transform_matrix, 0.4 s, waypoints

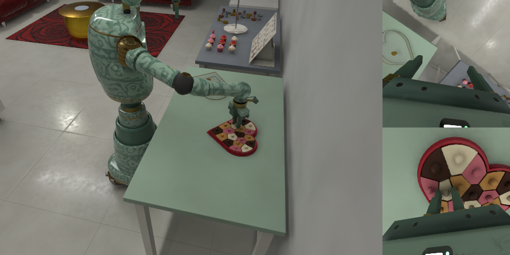R 554 -428 902, 0 -1 -100, 35 -94 1, 24. L 334 300 1220, 0 0 -100, 0 100 0, 110. Base. Camera 149 -1448 1842, 12 73 -67, 99 -16 1
right matrix: 0.938 0.347 -0.004 0.554 0.347 -0.938 -0.008 -0.428 -0.007 0.006 -1.000 0.902; gripper: 0.024
left matrix: -1.000 0.000 0.002 0.334 0.000 1.000 0.001 0.300 -0.002 0.001 -1.000 1.220; gripper: 0.110
base: 0.000 0.000 0.000

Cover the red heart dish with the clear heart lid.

right matrix: 0.940 0.342 -0.003 0.551 0.342 -0.940 -0.009 -0.416 -0.006 0.007 -1.000 0.945
left matrix: -1.000 -0.001 0.000 0.334 -0.001 1.000 0.000 0.300 0.000 0.000 -1.000 1.220
